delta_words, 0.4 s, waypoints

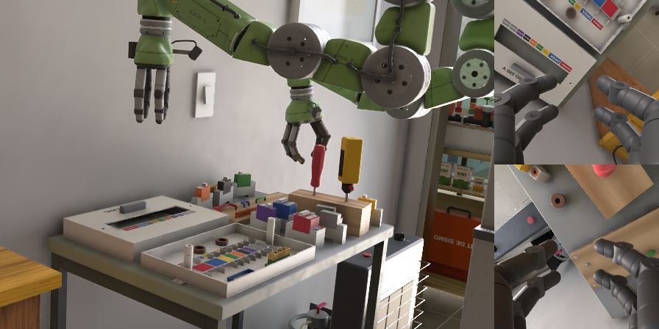R 183 324 1694, 19 98 2, -91 19 -37, 36, tips 18 -26 147, 18 26 147, -18 26 146, -18 -26 146. L -170 186 1281, 0 100 0, 0 0 -100, 39, tips 18 27 146, 18 -28 147, -18 -28 147, -18 28 147. Base. Camera 1313, 2 21 98, 100 -8 0

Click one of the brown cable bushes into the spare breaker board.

R right 74 down 91 near 19 cw 13 tipleft 11 open 1t500500500i500500500m500501500r500500500 L right 1 near 1 tipaway 0 close 1t500499499i500500499m500500499r500500499 B500500500
